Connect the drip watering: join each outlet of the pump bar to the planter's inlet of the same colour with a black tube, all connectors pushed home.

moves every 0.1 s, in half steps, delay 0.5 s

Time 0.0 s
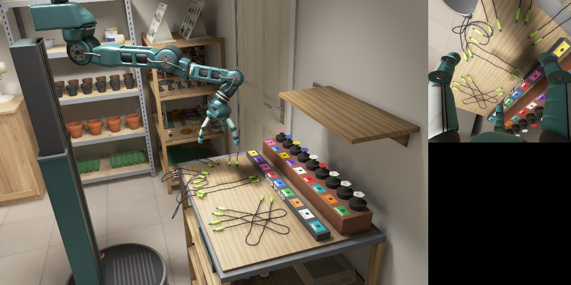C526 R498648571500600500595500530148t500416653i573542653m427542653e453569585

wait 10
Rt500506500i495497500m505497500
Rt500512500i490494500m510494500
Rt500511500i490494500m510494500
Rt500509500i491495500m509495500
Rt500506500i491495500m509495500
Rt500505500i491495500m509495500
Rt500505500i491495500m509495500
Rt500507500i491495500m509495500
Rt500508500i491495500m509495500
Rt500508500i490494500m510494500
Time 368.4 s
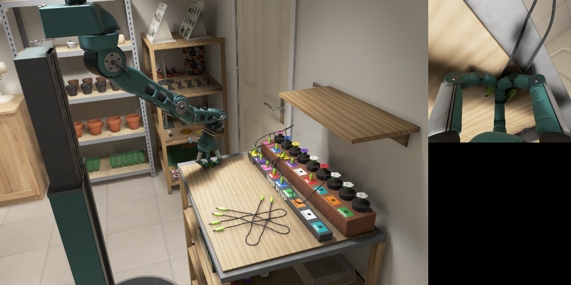C526 R483702609502600503581497558004t500485636i505503635m491505635e454614577

R504474499488554508500
R512474492490556508500
R528470483494558509500
R544466472496558507500
R559464463501558504500
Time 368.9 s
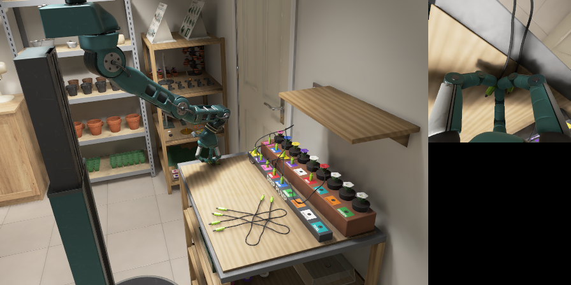C526 R484696609500600498595501531004t500485636i505503635m491505635e455614575

R566466454507558504500
R570468445512554502500
R570474435516548499500
R566480428524540493500
R561484421527532485500
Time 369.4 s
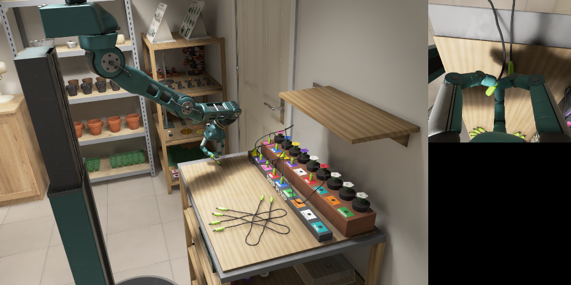C526 R491688605490599494597508477004t500485636i504503635m491505635e461612570

R556490415529522475500
R553494411530516465500
R545500409527512458500
R541504410524508452500
R534510415519506447500
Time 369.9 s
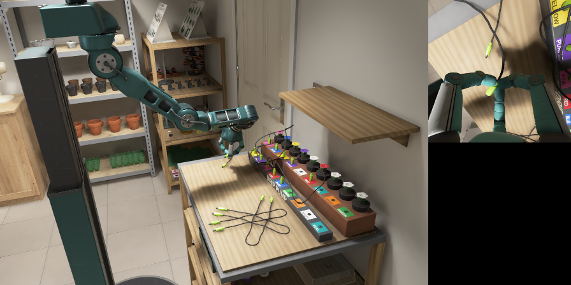C526 R510681588493599515578515439004t500485636i504503635m491505635e465617552

R528514420513508446500
R519516435505508454500
R511512455500506467500
R505508475500502482500
hold
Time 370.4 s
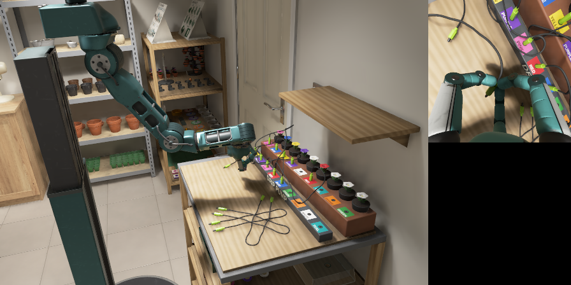C526 R524680565531587538573504432004t500485636i504503635m491505635e455629533

hold
R500500502500502500500
hold
hold
hold
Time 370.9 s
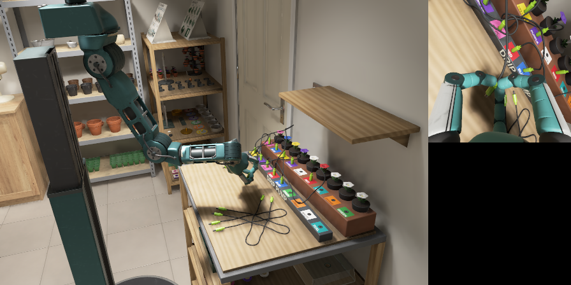C526 R528682551558571540569485429004t500485636i504503635m491505635e442635526

hold
hold
hold
R500498500e502506500
Re502516500
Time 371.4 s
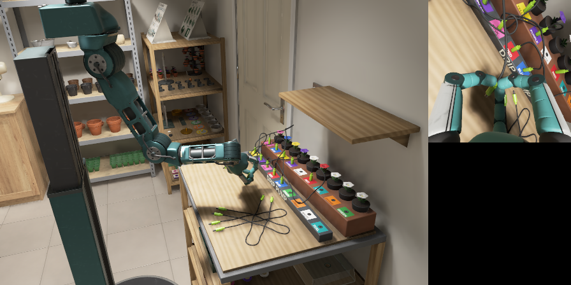C526 R528682552558571540568485428004t500485636i504503635m491505635e441636526

Re500524500
Re502530500
Re502534498
Re504536499
Re504536499
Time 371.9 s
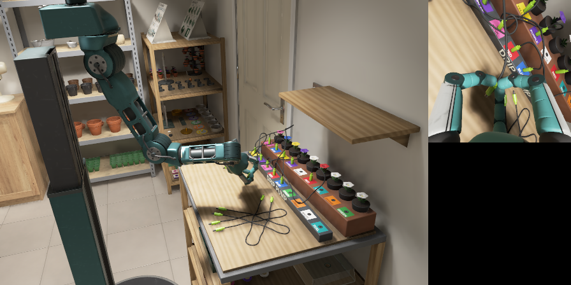C526 R528682552558571540568485428004t500485636i504503635m491505635e441636526

Re506536499
Re506534499
Re506532499
Re506526499
R502500500e506518499
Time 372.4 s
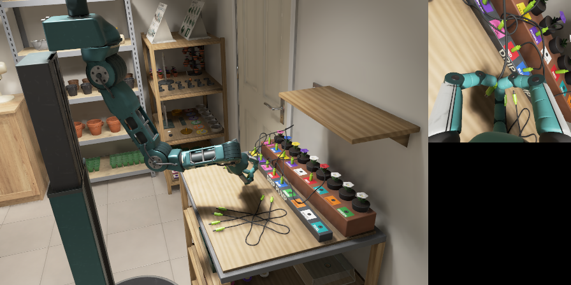C526 R528682552558571540568485428004t500485636i504503635m491505635e442644526

R500502500e504512499
hold
hold
hold
hold
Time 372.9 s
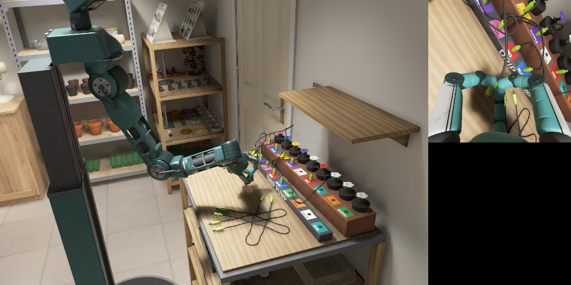C526 R528682552558571540568485428004t500485636i504503635m491505635e443653526

R510492490501504494500
R521480476504512489500
R535466456508522479500
R547454438512530470500
R556448426513536466500
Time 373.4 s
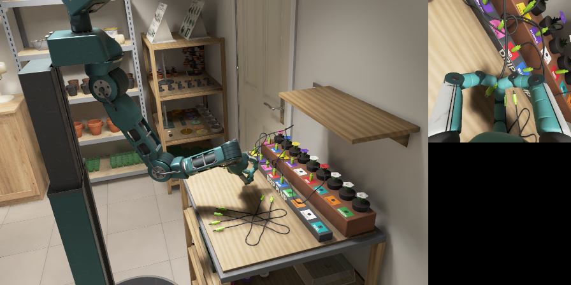C526 R528682552558571540568485428004t500485636i504503635m491505635e444655526

R559450420515540464500
R560454416517542465500
R562462415517542465500
R566474413515542466500
R569488410514544470500
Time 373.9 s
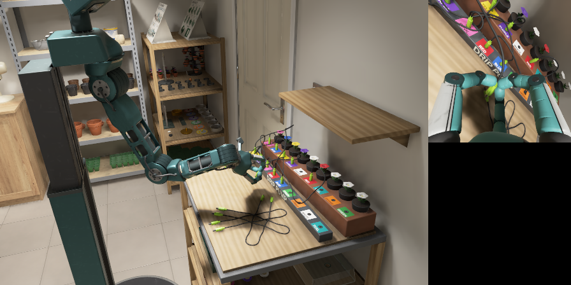C526 R538673541576556532550480416004t500485636i504503635m491505635e442656523

R571508412511544476500
R572528419508544481500
R565544432504540491500
R554552446501534496500
R533552466500524500500
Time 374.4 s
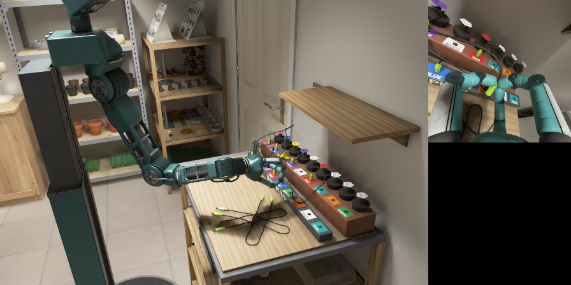C526 R556662516597526504508484402004t500485636i504503635m491505635e440656520

R518548483500514502500
R507534495500506502500
R500520500500502502500
hold
R500504502
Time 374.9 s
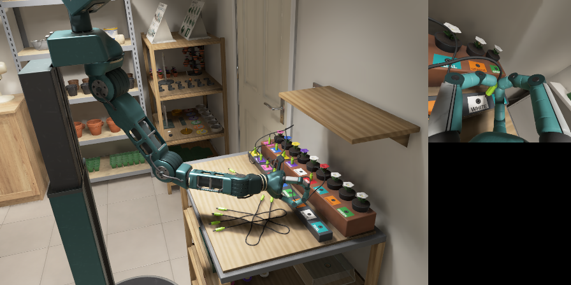C526 R572671496594515470471490405004t500485636i504503635m491505635e450650517

hold
hold
hold
hold
hold
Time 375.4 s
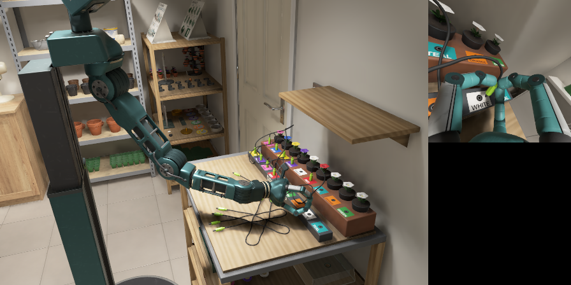C526 R573678494593516466467489406004t500485636i504503635m491505635e454648517

hold
hold
hold
hold
hold
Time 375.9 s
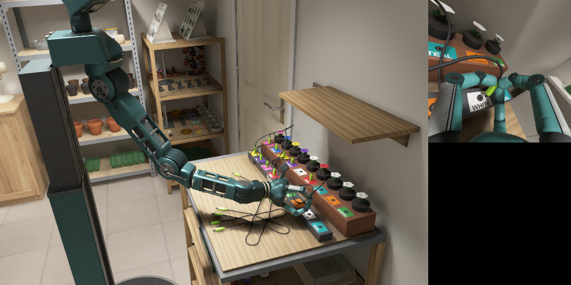C526 R574678494593516466467489406004t500485636i504503635m491505635e454648517

R501504504500500498500
R503510507499500494500
R502516509500498492500
R501520506500500492500
R504518501499500494500
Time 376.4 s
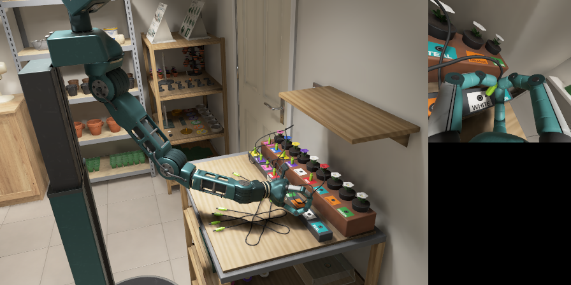C526 R574678494593516466467489406004t500485636i504503635m491505635e454648517

R505516495
R506512493
R503510496
R500508498
R500510498500502500500
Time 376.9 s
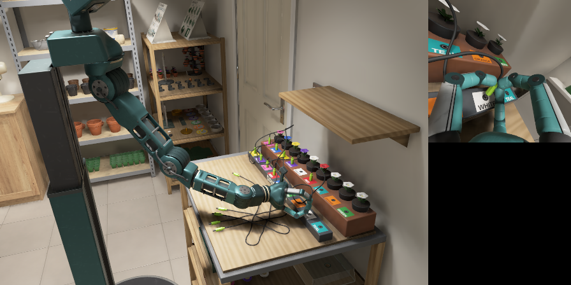C526 R574682496593511466467491406004t500485636i504503635m491505635e457646517

hold
hold
hold
R500510500501498504500
R500510502505498507500
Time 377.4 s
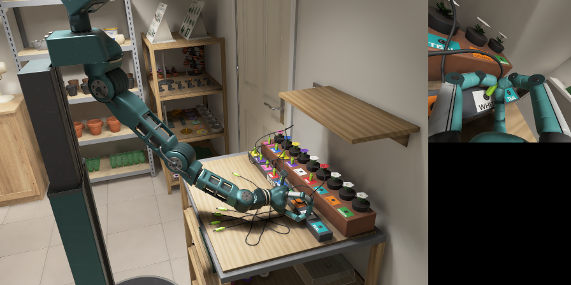C526 R575684495594509466467491406003t500485636i504503635m491505635e462641514

R498510502506498509500
R496508501508500512500
R492506500509502516500
R491506502511502518500t500508496i493496495m507496495
R491504502512502521500
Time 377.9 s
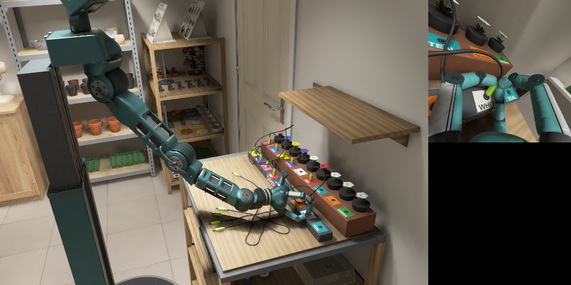C526 R575684495593511466467490406003t500485636i504503635m492505635e463640514

R491504502514500523500
R493506503515500527500
R497506504516502530500
R497508504516502530500
R495510503515502527500
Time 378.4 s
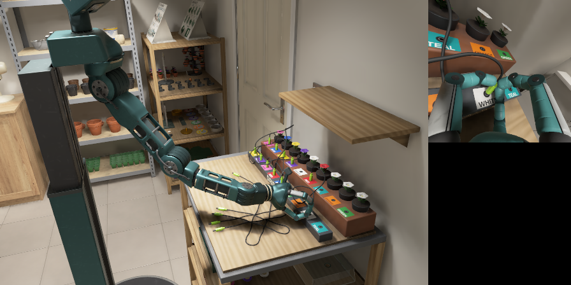C526 R575684495591526467467493406003t500485637i504502635m491505636e458645516

R493512505510502520500
R493516505
hold
R495514505501500504500
hold
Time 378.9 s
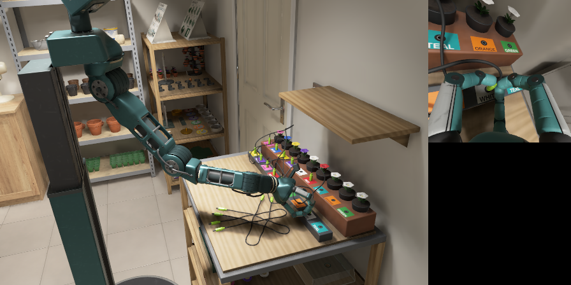C526 R574685494581551471468498405003t500485637i504502635m491505636e459644515

hold
R495520505t500511493i491495492m510494492
R493526507t500516488i485491485m517490485
R490536508t500520484i480489478m521488479
R490546510
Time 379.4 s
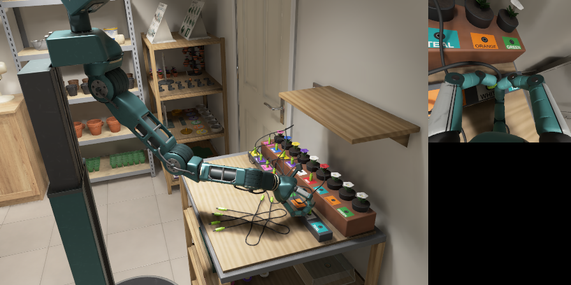C526 R573685494578556472467499406003t500485637i504502635m491505635e461642514

R490548510t500520485
R490550510
hold
hold
R492542511
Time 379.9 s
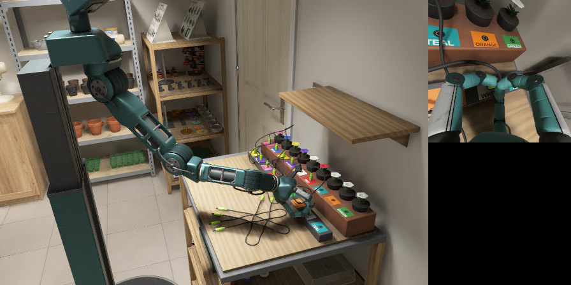C526 R573686495578555472467499406002t500486637i503502634m492505635e461642514

R492532509
R497516505
R499502504
R500492502
R502484500
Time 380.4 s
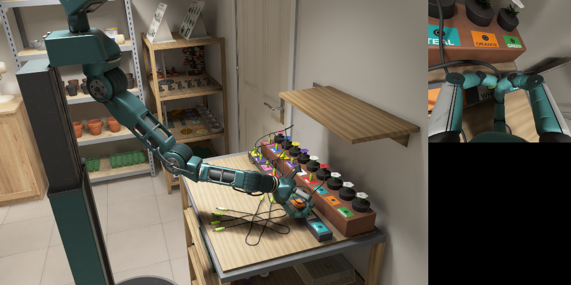C526 R573687495579554471467499406002t500486637i503502634m492505635e461642514

Ri480488478m522487479
hold
Rt500515488i482489481m520488482
R498492498t500513490i484491485m518490485
Rt500511492i487492488m515491488
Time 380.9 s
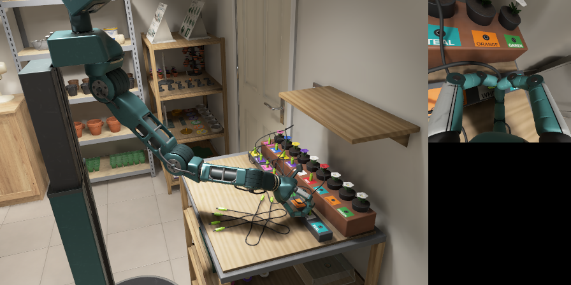C526 R573686495577558472467498406001t500487637i503502635m492505635e461642514

Rt500510493i488493490m514492490
Rt500505495i494497493m508495493
Rt500497498i506504498m498501498
Rt500491500i515508500m491505500
Rt500490500i516509501m490506501
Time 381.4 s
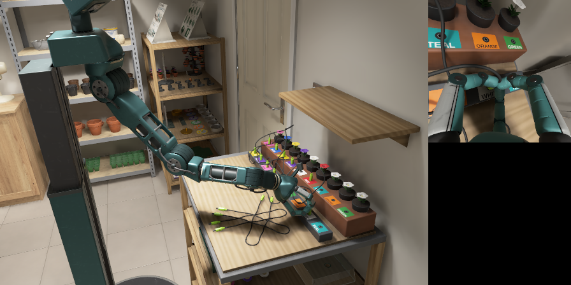C526 R574685495577558472467498406000t500489636i503502635m492505636e461642514

R496500501t500492500i513507502
Rt500497500i505503501
hold
Rt500501500
hold
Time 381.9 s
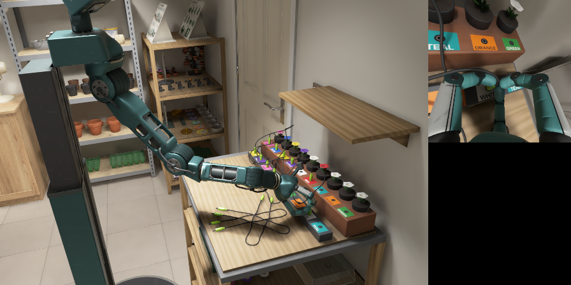C526 R574684494577557472467498406013t500483637i511506635m488507635e461642514

R495502503
R489500504
R482498507
R470496506
R456490503
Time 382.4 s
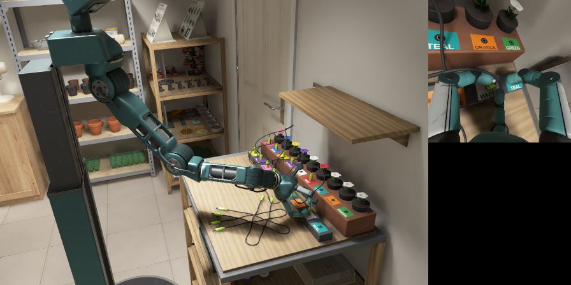C526 R574684494577557472467498406027t500478637i519511636m482511637e461642514

R449482500
R447478498
R458482496
R474488497
R490494500
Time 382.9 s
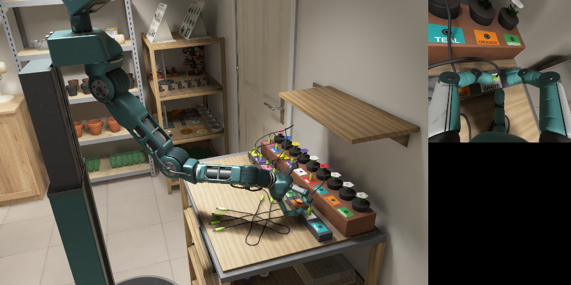C526 R570684496577557472467498406027t500478637i519511636m482511637e457646515

hold
R500500500
hold
R498498502
R489496512504502503500
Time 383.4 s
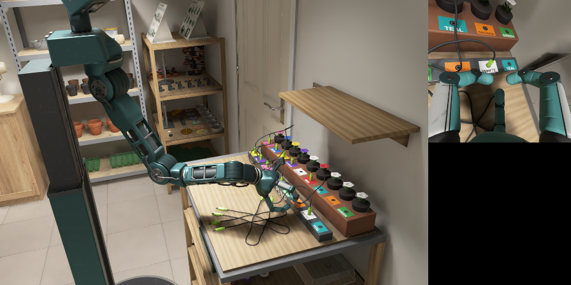C526 R558679495577557472467499406027t500478636i519511636m482511637e446653517

R476496530509502508500
R456492554513504515500
R442490574518508522500
R437490589521512527500
R437490598523512527500
R442494605525514529500
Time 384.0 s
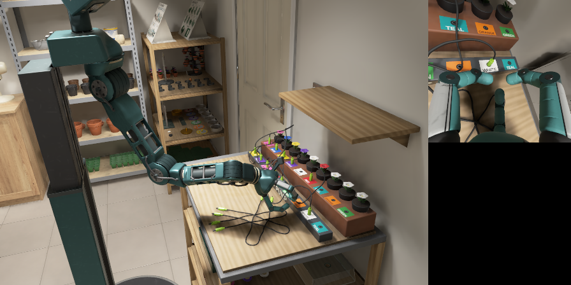C526 R556679496576558472467499406027t500478636i519511636m482511637e445653518

R448498606527516530500
R453500609527518530500
R455504611524518531500
R455506611522520531500
R457510610522522531500
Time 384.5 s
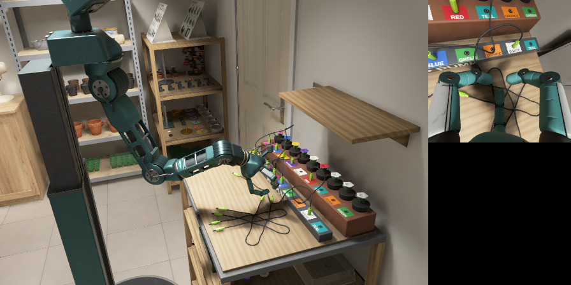C526 R541677517561576479459508409027t500478636i519511636m482511637e438657525

R457516610520524531500
R458524608516524532500
R461532602512522529500
R463534592511520527500
R470530567506516520500
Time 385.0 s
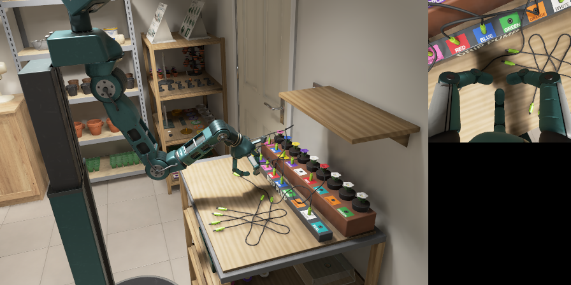C526 R528677544537592489443513419027t500478636i519511636m482511637e439657534

R481520543504512511500
R490510520503506507500
hold
hold
hold
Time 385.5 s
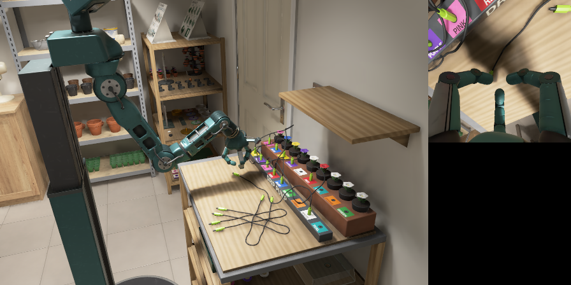C526 R515685575506600499423504436027t500478636i519511636m482511637e442655544

R503510496500498500500
R506520493500496500500
R510534490500492498500
R513544486500492498500
R511546488500494500500
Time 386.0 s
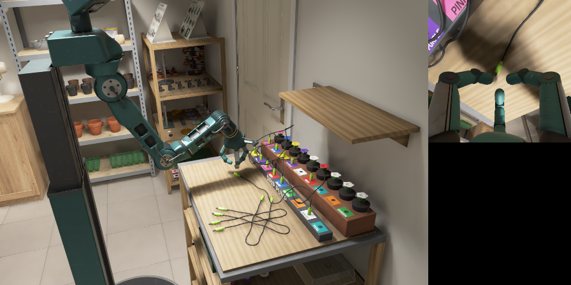C526 R512688581500600500420500440027t500478636i519511636m482511637e442654546

R506540491500494500500
R503530495
R503522496
R500514500
R500508500
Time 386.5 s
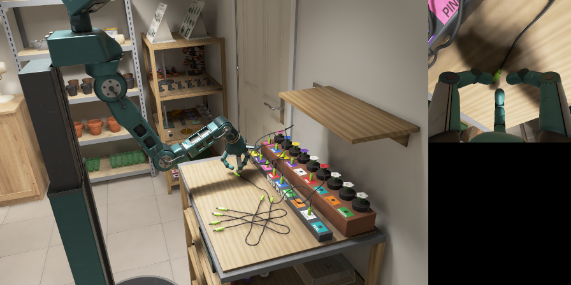C526 R514693580500600500422500437027t500478636i519511636m482511637e441655545

R500506500
hold
hold
Rt500505500i496498500m504498500
hold
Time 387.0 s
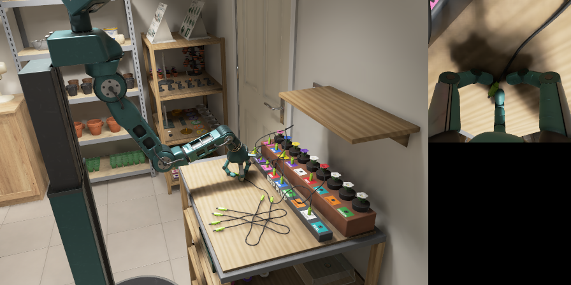C526 R515702578500600500424500435026t500478636i519511636m482511636e441655544

hold
Rt500504500i496498500m504498500
Ri496498501m504498501
Rt500503501
Rt500499500i496498500m504498500
Ri496497500m499500500
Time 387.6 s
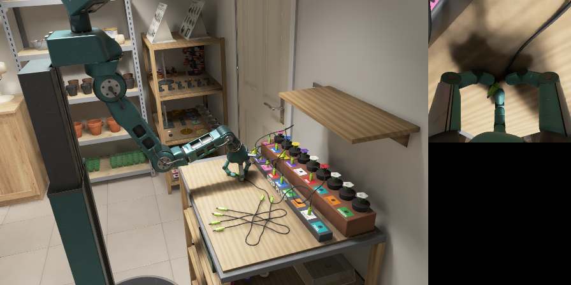C526 R515702578501600500424501435021t500482636i517510636m483510636e441655544

Ri496497500
Ri496498500
Ri496498500
Ri496498501
Ri496498501
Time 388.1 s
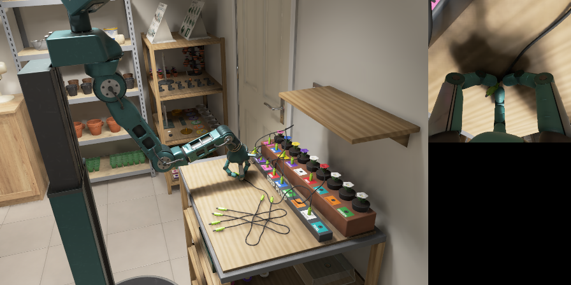C526 R515702578501600500424501435014t500485637i513507637m486508637e441655544

Ri496498501
Ri496498500
R497506504i496497500
Ri496497500
Ri496498500
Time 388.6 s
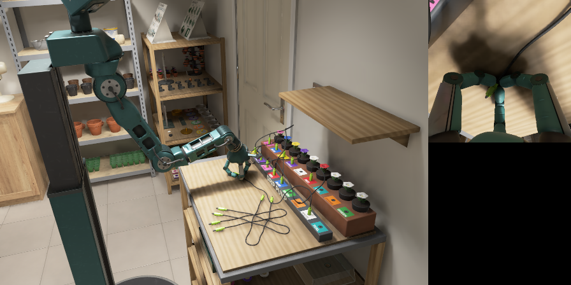C526 R516702578501600500424501435011t500484636i508505636m486508636e441655544

Rt500502500i499499499m502499500
Rt500504498i496498496m505497497
Rt500507497i493496494m508495495
Rt500507497i492495494m508495495
Rt500506497
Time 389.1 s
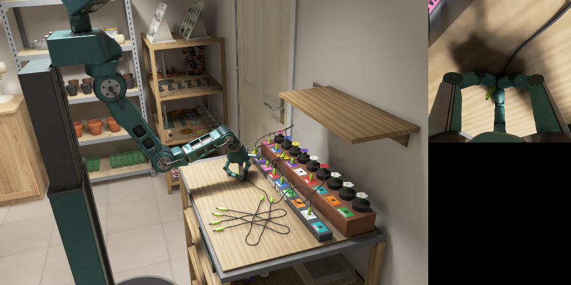C526 R516702577501600500424501435009t500484636i504503636m486508636e441655544

Rt500506497i492495494
Rt500507497
hold
hold
R498502502
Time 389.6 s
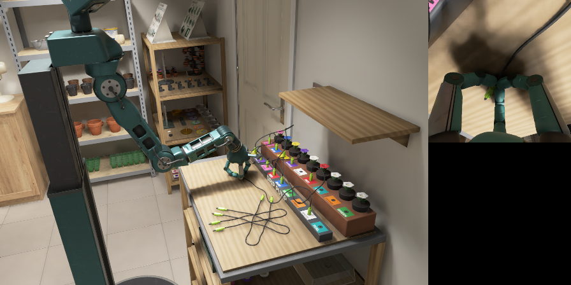C526 R516702578501600500424501435004t500485635i503502635m490506634e441655544

R498496502i491495493
R498482502t500507496m505497497
R500468500t500506497i492495494m504498498
R507452495501494494500t500504498i495497496m501499499
R517440489503486486500i495497497m501500500
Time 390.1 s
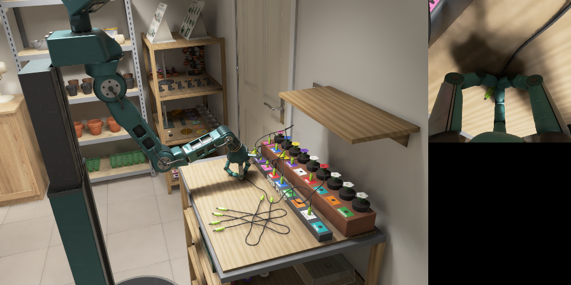C526 R516702578501600500424501435003t500486636i503502636m491505634e441655544

R530434482503474476500t500504498
R542432474501464465500
R551430470501460455500m502499499
R556434466498460451500
R562438466494464448500
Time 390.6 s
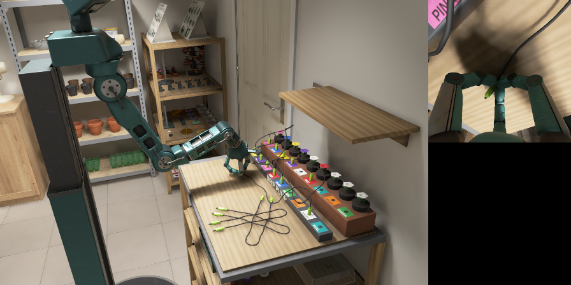C526 R516696577502600500426502433003t500485636i503502636m491505634e441655544

R566442468493466445500
R570448469491470443500
R574456468489476443500
R578464469487482444500
R579470471486486446500
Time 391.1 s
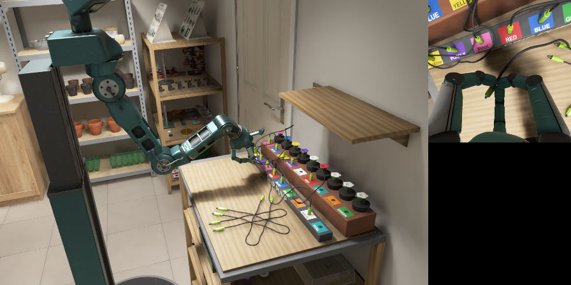C526 R529677571535593507455523414003t500485637i503502637m490506635e442655539

R579476473486492448500
R577484473484498450500
R575494474481502453500t500506497i494496495m503498498
R571502474480508457500i493496494
R564512476479512465500t500507496i492495494m504497497
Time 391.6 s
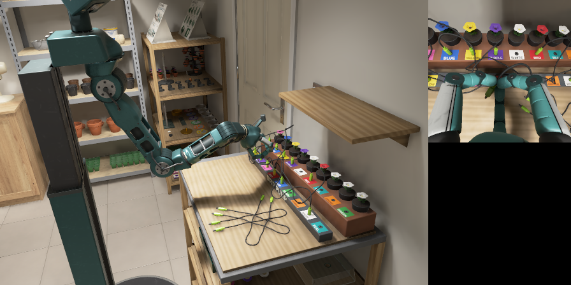C526 R549663562574565514493528404003t500485637i503502637m490506635e444655534

R555522481477512473500i491495493m505497497
R535528487481508482500t500508495i490494492m506497496
R518532493487506491500
R507526497t500507496i491495493m505497497
R500518500t500505497i494496495m502499498
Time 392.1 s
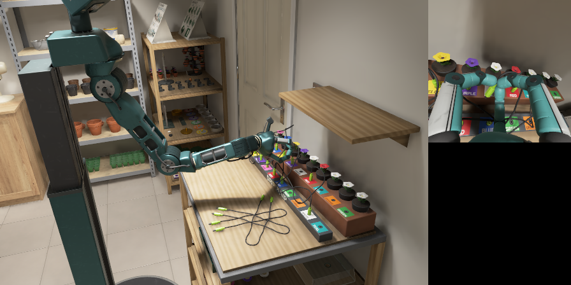C526 R569659556594532509504515401003t500485637i503502637m490506635e450652532

R498510500t500504498i495497496m501499499
hold
hold
hold
R501506504502500500500
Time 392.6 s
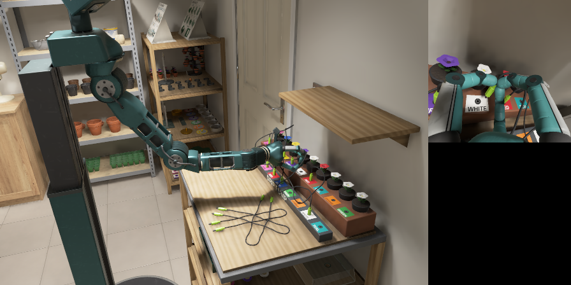C526 R579665551599515497497500400003t500486637i503502637m491505635e456648533

R500514508
R502522511504500501500
R504524509504502501500
R505520503
R506518499502500500500
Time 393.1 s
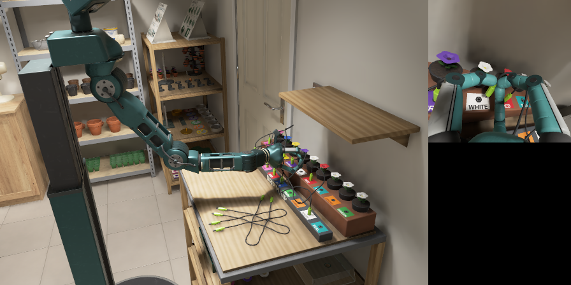C526 R579667551599515497497500400003t500485637i503502637m490506635e456648533

R503516496t500506497i494496495m503498498
R500514498i493496494
Rt500507496i492495494m504498497
Ri491495493m505497497
Rt500508495i490494492m506497496
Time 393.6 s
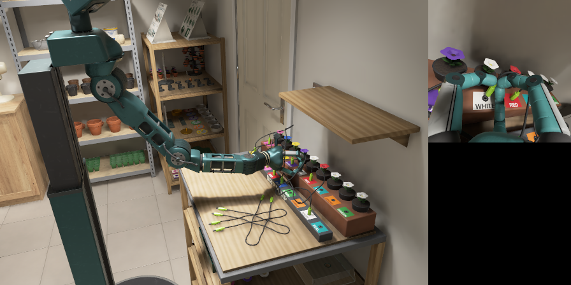C526 R580671553599516496496502400003t500485637i503502637m490506635e459646534

hold
hold
R496506501
R498502502
R498496502
